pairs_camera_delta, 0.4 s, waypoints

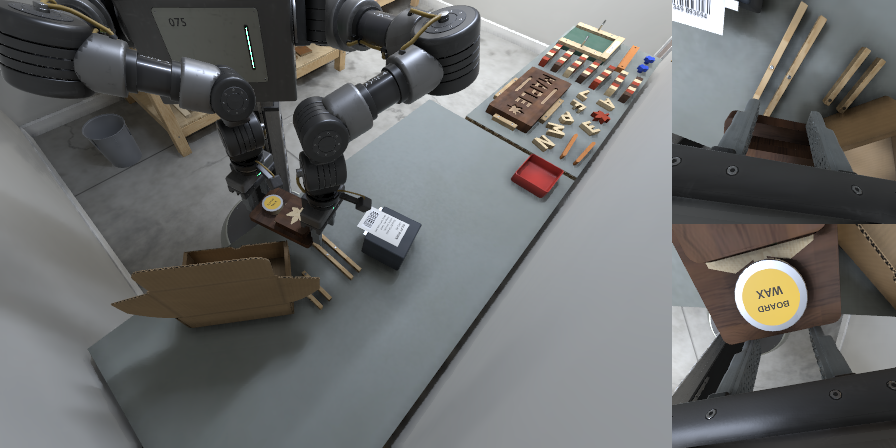R -195 -65 762, -6 52 85, -48 73 -49, 51. L -29 14 718, -2 54 84, -47 73 -49, 50. Base. Camera 1594, 4 -54 -84

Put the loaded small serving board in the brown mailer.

R: position x=-40 y=+50 z=-40 rotation rx=+0.1 ry=-6.5 rz=-12.8 grip=-1 | L: position x=-37 y=+11 z=-13 rotation rx=+0.8 ry=-8.2 rz=-11.2 grip=-1 | base forward=+0 left=+0 turn_left=+0.0
